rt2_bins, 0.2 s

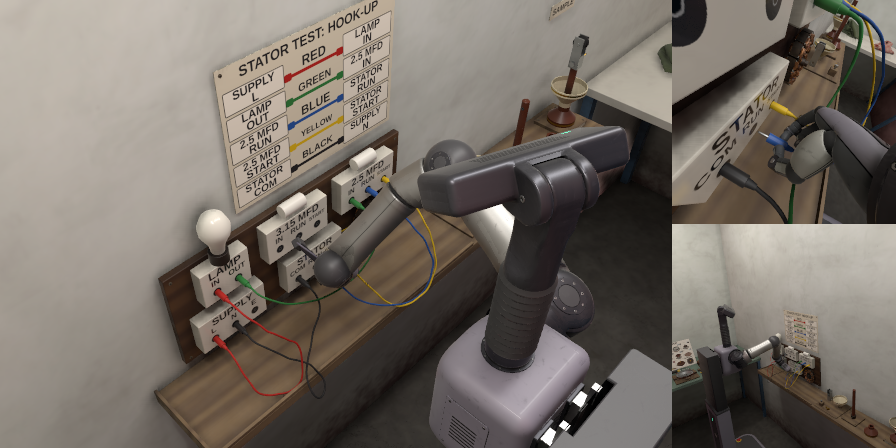R 538 -139 89, 48 12 -87, -2 -99 -15, 2, tips 14 29 90, 15 47 91, 5 38 52, -9 37 47. Base. Camera -167 515 1181, 52 -50 -70, -70 -71 -1

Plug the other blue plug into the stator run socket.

0 131 127 127 128 128 128 255 128 128 128 129 128 128 128 128 128 128 128 128 128 128 128
